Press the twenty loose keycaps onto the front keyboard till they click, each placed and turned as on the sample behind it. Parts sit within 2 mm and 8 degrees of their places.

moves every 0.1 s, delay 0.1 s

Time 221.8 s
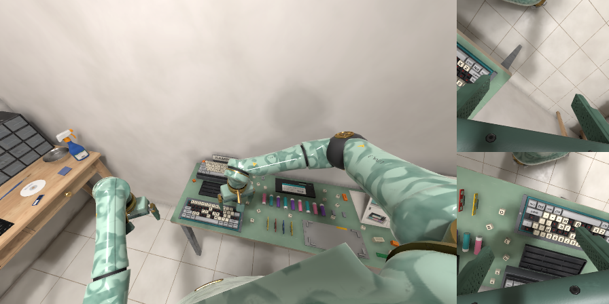C545 R508655328500600499404500470110e572569319 L419654310500600500404500471110e440612243 E482545

hold
B501501496
B504502485
R500500500 B509504471
L500500501 B514505456
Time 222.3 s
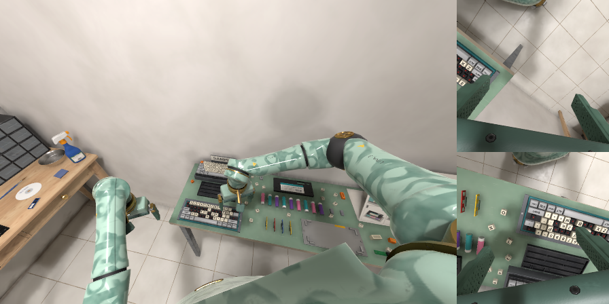C545 R508655328500600499404500470110e572569320 L419654310500600500404500471110e440612243 E482545

B517507444
B520508435
B522508428
B523508424
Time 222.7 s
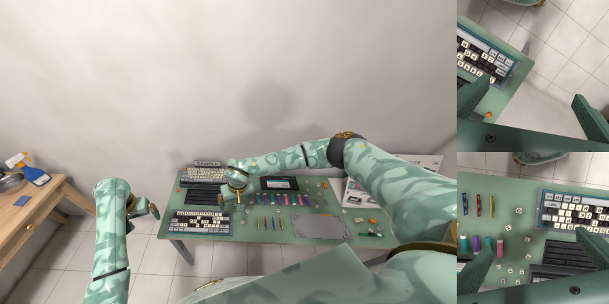C545 R508655328500600499404500470110e573569320 L419654310500600500404500471110e440612243 E482545

B523509424
B523509428
B521508434
B517507444
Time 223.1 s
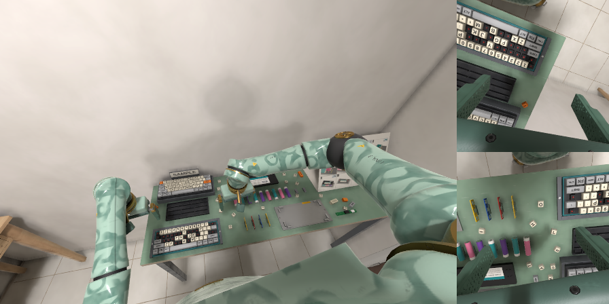C545 R508655328500600499404500470110e573569319 L419654310500600500404500471110e440612242 E482545

B513505455
B509504470
B505502485
hold
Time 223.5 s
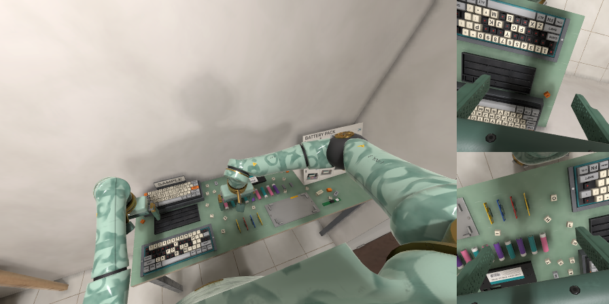C545 R508655328500600499404500470110e572569319 L419654310500600500404500471110e440612242 E482545

hold
hold
hold
hold
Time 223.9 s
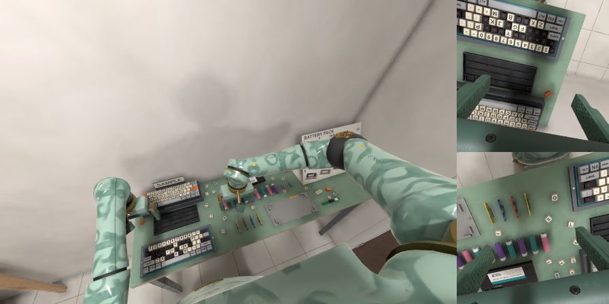C545 R508655328500600499404500470110e572569319 L419654310500600500404500471110e440612243 E482545

R508495504500505500497 L495495498500500500497
R518489509500510500491 L491489496500500500491
R530482515500517500500 L486482494
R539477518500523500492 L481477493500500500492
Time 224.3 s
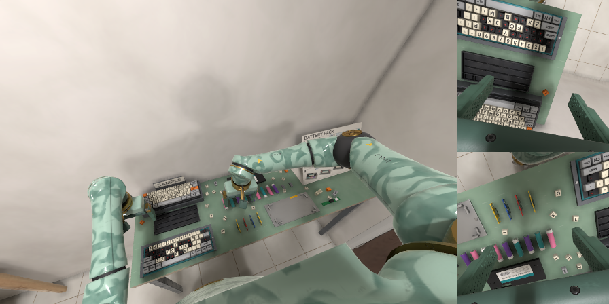C545 R514651331500600499401500483101e579567319 L415650309500600500404500471101e441611244 E482545

R549472519500528500500 L476473490
R551472517500528500500 L476473489e501495512
R534481511500518500500 L484482493e489498503
R513493503500507500500 L493493497e477502493
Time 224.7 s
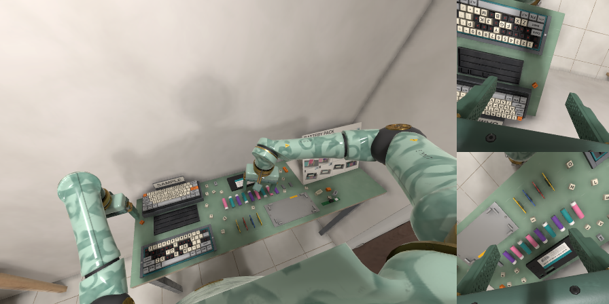C545 R532641338499600500402499517093e593561314 L407640306500600500404500471093e441610247 E482545

R500499500 L497499500e470504488
L498500500500500500500e465503486
L500500500e460500485
L501499500e455495485
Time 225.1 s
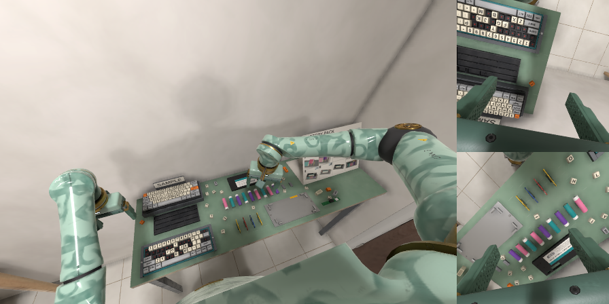C545 R533641338499600499402500520093e596559313 L406639306499600500404499471093e426611242 E482545

Le451490486
Le450486488
Le451482490
L500499501e454477493
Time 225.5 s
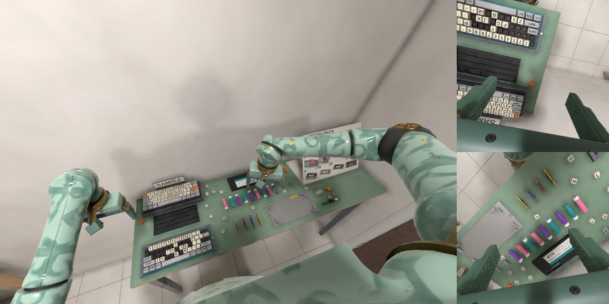C545 R533641338499600500402500519093e596559313 L406639306499600499404499471093e411607238 E482545

L501499501501500499500e457474496
Le460472498
R504498500500502500492 L498498499501500499492e463470499
R524486504500513500500 L489487495e466469496
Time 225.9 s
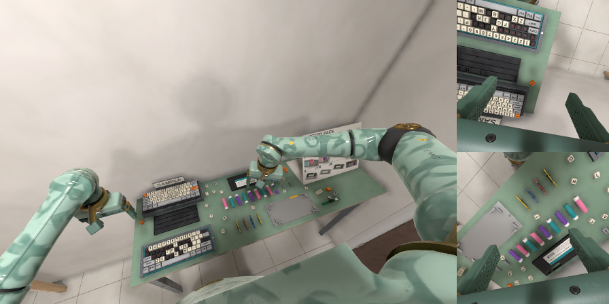C545 R533641338500600500402500520088e596559313 L406639305499600500404499471085e389594236 E482545

R546475508500524500490 L480475489500500499493
R559468507500531500500 L475468486
R561468504500532500492 L475467485500500500492
R561468500500532500500 L474467485
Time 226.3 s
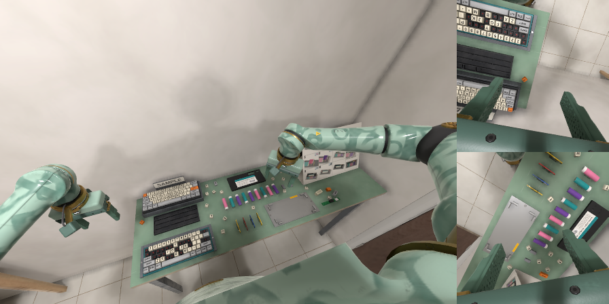C545 R555629341499600500418499557070e612551302 L396628301500600500404500471070e378583232 E482545

R560468497500531500492 L474469484500501500492
R560467493500531500500 L475469483
R559468488499531499493 L476468482500500500492
R558468484499532499500 L477468481e486476482
